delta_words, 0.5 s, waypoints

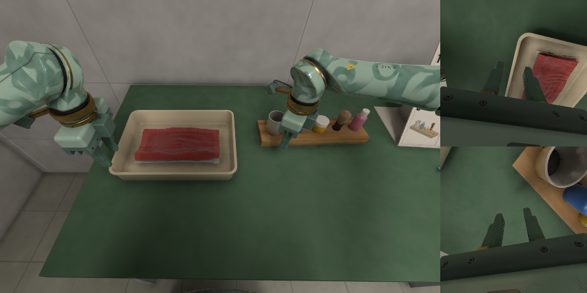R 190 434 363, 0 100 0, 53 0 85, 34. L -255 373 268, 1 100 0, 1 0 100, 34. Base. Head 0 52. Camera 1330, 0 79 62, 100 0 0

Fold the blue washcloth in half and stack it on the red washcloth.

R right 1 tipaway 0 L right 1 tipaway 0 B507434469 E499500
